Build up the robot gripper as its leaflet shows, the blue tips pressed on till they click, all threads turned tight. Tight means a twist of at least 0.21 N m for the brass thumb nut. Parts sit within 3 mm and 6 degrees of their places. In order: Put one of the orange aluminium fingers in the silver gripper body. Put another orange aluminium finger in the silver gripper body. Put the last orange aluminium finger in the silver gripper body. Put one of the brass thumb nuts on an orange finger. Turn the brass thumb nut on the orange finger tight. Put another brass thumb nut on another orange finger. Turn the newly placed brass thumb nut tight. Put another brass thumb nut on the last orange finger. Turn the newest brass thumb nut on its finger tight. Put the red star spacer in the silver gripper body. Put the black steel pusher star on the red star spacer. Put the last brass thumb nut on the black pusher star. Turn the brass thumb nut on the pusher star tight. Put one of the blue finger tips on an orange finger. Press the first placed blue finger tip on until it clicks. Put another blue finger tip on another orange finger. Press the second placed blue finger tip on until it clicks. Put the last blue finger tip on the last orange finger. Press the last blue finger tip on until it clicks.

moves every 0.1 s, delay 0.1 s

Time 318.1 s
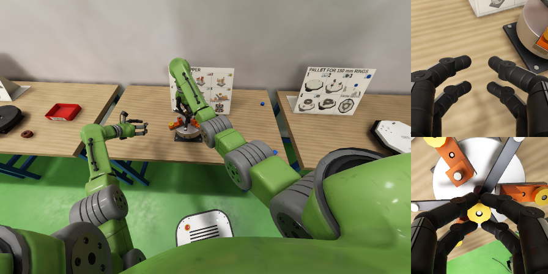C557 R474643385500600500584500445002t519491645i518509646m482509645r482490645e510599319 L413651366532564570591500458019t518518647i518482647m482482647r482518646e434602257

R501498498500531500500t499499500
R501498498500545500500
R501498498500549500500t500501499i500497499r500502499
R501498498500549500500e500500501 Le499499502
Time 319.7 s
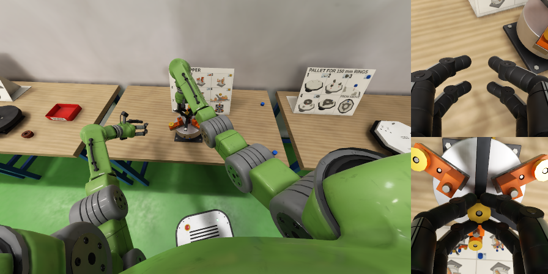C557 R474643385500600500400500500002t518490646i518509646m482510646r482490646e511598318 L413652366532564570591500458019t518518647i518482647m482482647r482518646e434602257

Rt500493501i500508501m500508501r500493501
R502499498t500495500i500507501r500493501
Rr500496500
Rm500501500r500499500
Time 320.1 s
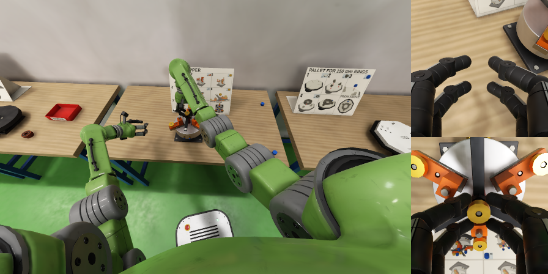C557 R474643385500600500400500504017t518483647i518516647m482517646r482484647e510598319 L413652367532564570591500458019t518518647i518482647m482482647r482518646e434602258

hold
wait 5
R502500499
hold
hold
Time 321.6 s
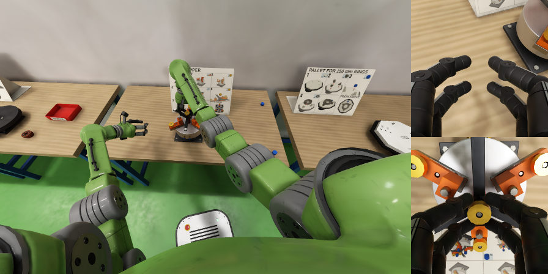C557 R474644385500600500400500504010t518486646i518513647m482513647r482487647e511598319 L413652367532564570591500458019t518518647i518482647m482482647r482518646e434602258

Rt500506497i500489495m500490495r500511495
Rt500510494i500483491m500483491r500517491
Rt500507496i500487493m500487494r500513493
Rt500507497i500486493m500486494r500515493
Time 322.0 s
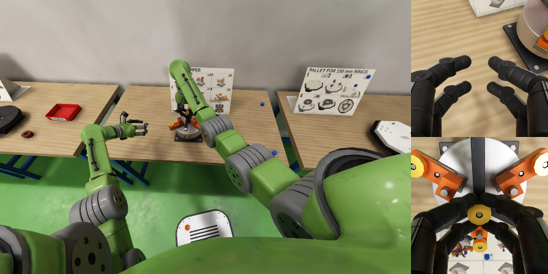C557 R474644385500600500400500504001t519491645i518508646m482509646r482490646e511598318 L413652367532564570591500458019t518518647i518482647m482482647r482518646e434602258

R502498498500503500500t499510496i500482492m500483493r500518492
R502498498500519500500i500481491m500482492r500519491
R502498498500537500500t499511495m500481490r500520490
R502498498500546501500t500510495i500483491m500483491r500518491
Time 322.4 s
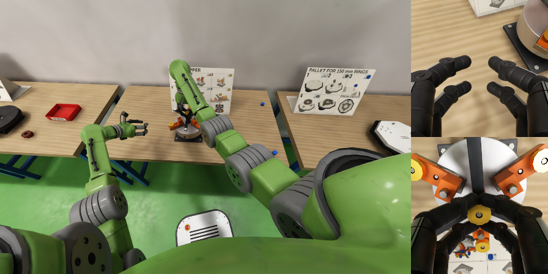C557 R474644385500600500400500509000t519492645i518507645m482508645r482492645e511598318 L413652366532564570591500458019t518518647i518482647m482482647r482518646e434602257

R502498498500547501500
R502498498500547500500
R502498498500547500500t499509496m500483492r500517492
R502498497500547500500t499507496i500485492m500485492r500516492e500496500
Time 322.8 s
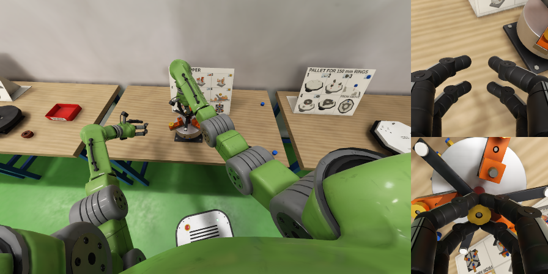C557 R474644385499600500427500568000t520493644i518506645m482507645r482493645e511596318 L413652366532564570591500458019t518518647i518482647m482482647r482518646e434602257

R502498497500544500500t499506497i500486493m500486493r500515493
R502498497500528500500i500487494m500487494r500513494
Rt499505498
hold
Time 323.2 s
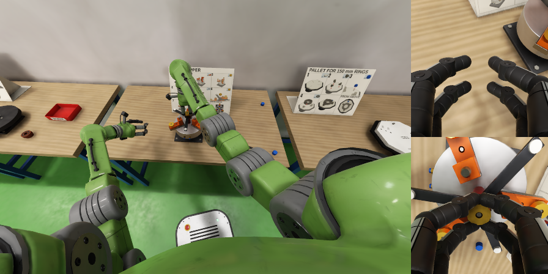C557 R474644385500600500486500599000t520494644i518506645m482508645r482493645e511594317 L413652366532564570591500458019t518518647i518482647m482482647r482518646e434602257

Ri500488494m500487494r500512494
R501498498500499500500t499504498m500488495
R502498498500494500500t499501499i500493496m500493496r500507496
R502498497500489500500t499494501i500504500m500503500r500497500
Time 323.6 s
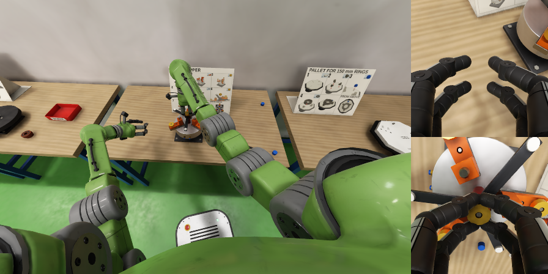C557 R474644385500600500486500599000t520493644i518506645m482508645r482492645e511594318 L413652366532564570591500458019t518518647i518482647m482482647r482518646e434602257

R502497497500487500500t499489502i500510501m500509501r500491501
R502496498500487500500t499489502i500511501m500510501r500490501
R501497499500492501500i500509501m500509501r500491501
R501499499500497501500m500504501r500496501
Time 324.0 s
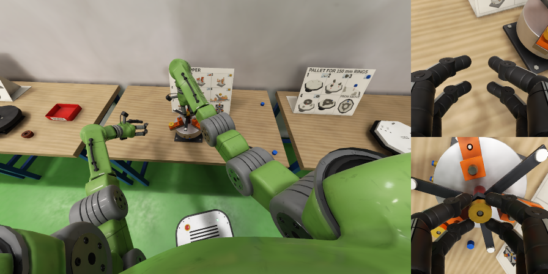C557 R474643385500600500468500595017t519483646i518516646m482516646r482484646e511594318 L413652367532564570591500458019t518518647i518482647m482482647r482518646e434602258

Rt499500500i500501500m500501500r500499500
Rt500501500i500499500m500499500
R501499498500499500500r500501500
R501499498500492500500
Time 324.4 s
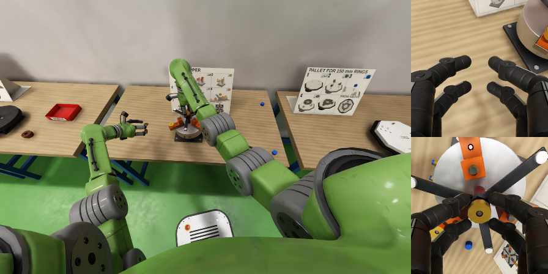C557 R474644385499600500467500595020t518482646i518519647m482519647r482481647e511594318 L413652367532564570591500458019t518518647i518482647m482482647r482518646e434602258

R501499498500482500500
R502499498500471500500
R502499498500462500500
R501499499501457500500e499506502 Le499500501
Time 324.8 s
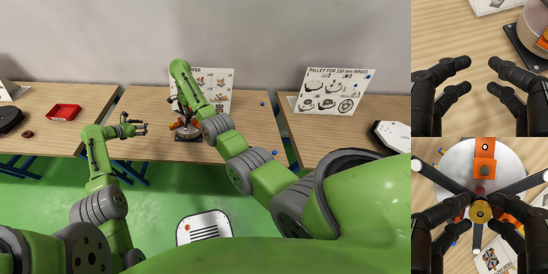C557 R474644385500600499438500579020t519482646i518518647m482518647r482482647e511595318 L413652367532564570591500458019t518518647i518482647m482482647r482518646e434602258

R501499499501458500500t500502500i500497500m500497500r500503500
R501500499500466500500t500505500i500495500m500495500r500505500
R502501498500477500500i500495500m500495500r500506500
R502501498500488500500t500505500i500495500m500495500r500506500
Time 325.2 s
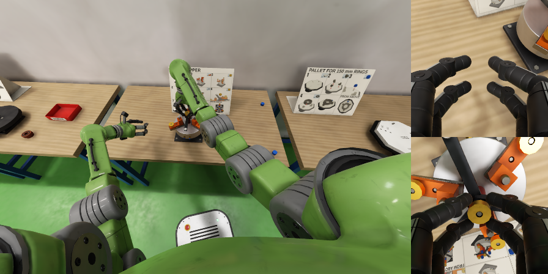C557 R474644385500600500406500535013t519486646i518515647m482515647r482485647e511597318 L413652367532564570591500458019t518518647i518482647m482482647r482518646e434602258

Rt500501499i500498499m500498499r500502499
Rt500507497i500488495m500488495r500512495
Rt500515492i500477488m500477488r500523487
Rt500522488i500469481m500468480r500532480
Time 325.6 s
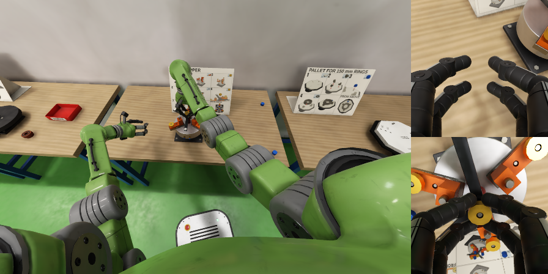C557 R474644385500600500404500528001t519491645i518509645m482510645r482491645e511598318 L413652367532564570591500458019t518518647i518482647m482482647r482518646e434602258

Rt500520488i500469479m500468479r500532478
Rt499519489i500469480m500469480r500532480
R502497497500503500500t499514492i500473483m500474484r500528482
R502497497500521500500t498511495i500474484m500478487r500525485
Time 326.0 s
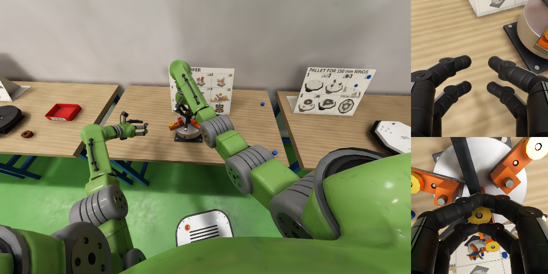C557 R474645385500600500404500529000t520500640i518506644m482502642r482496643e511598318 L413652366532564570591500458019t518518647i518482647m482482647r482518646e434602257

R502497497500541500500t498509496i500476486m500480489r500522487
R501497497500550500500t498508497i500478488m500483491r500520489
R501498497501552500500t498505498i500482491m500487493r500516492e500496501
R501498497501552500500t498502500i500486494m500491496r500511495
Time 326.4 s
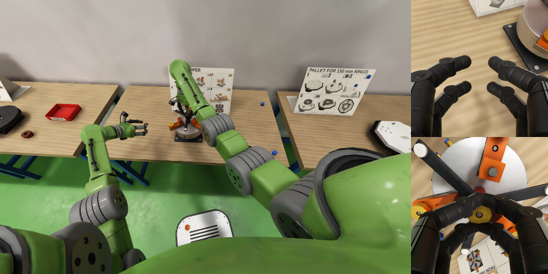C557 R474644385500600499436500577000t521500642i518507645m482502643r482496644e511596318 L413652366532564570591500458019t518518647i518482647m482482647r482518646e434602257

R501498498500548500500t498499501i500490496m500495498r500507497
R501498498500531500500t498497502i500493497m500498499r500504498
R501498497500512500500t498496502i500496498m500499500r500503499
Rt498495502i500498499m500501500r500501499
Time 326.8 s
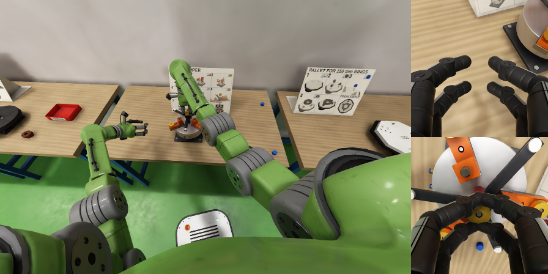C557 R474644385500600500486500599000t521499643i518506645m482503644r482495645e511594318 L413652366532564570591500458019t518518647i518482647m482482647r482518646e434602257

Ri500499500m500502501r500501500
Rt499495502i500499500m500502501r500499500
R501499497501495500500t499493502i500502500m500505501r500497500
R501499498501489500500t499488503i500507501m500510502r500492501e499504502 Le499500503
R501498498500487500500t499487502i500510500m500513502r500489501
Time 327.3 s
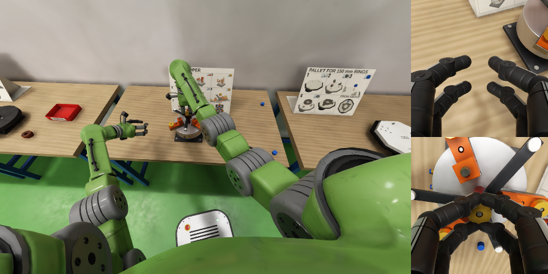C557 R474644385500600500484500599000t520496644i518508646m482504644r482494645e511595317 L413652366532564570591500458019t518518647i518482647m482482647r482518646e434602257

R501497499500488500500t499490502i500510501m500514503r500489502
R500497500500492500500t499495501i500508501m500515503r500494501
Ri500505500m500511501
Ri500501500m500502500
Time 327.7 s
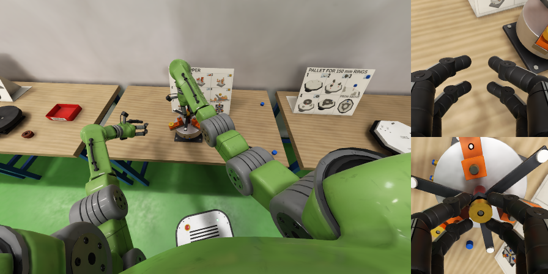C557 R474644385500600500468500595018t519483647i518517647m482515646r482483647e511595318 L413652367532564570591500458019t518518647i518482647m482482647r482518646e434602258

Ri500499500m500498500
R502499498500499501500i500498500m500497500
R502499498500492501500
R502499499500483500500
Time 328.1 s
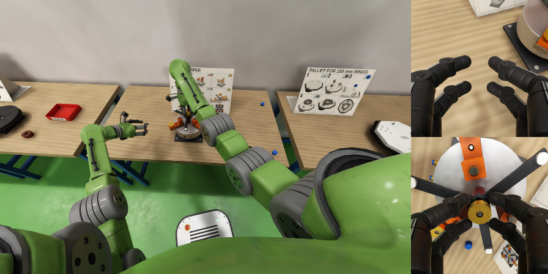C557 R474644385500600500467500594021t519482647i518519647m482519647r482482647e511595318 L413652367532564570591500458019t518518647i518482647m482482647r482518646e434602258

R501499499500471500500
R501499499500461500500
R501499498501457500500
R502499498501458500500t500504500i500497500m500497500r500503500
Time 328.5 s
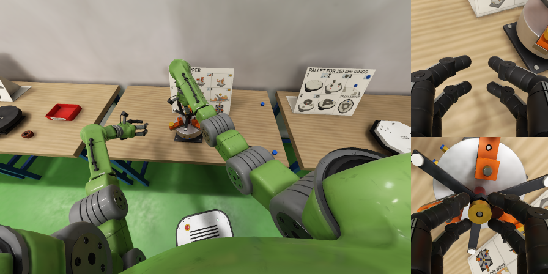C557 R474644385499600499438500579020t519482647i518518647m482518647r482482647e511596318 L413652367532564570591500458019t518518647i518482647m482482647r482518646e434602258

R502500498500467500500t500506500i500495500m500495500r500506500
R502500499500477500500t500506500i500495500m500495500
R501500499500488500500t500505500i500495500m500494500r500506500
R501499499500496500500t500504498i500496498m500496498r500505498
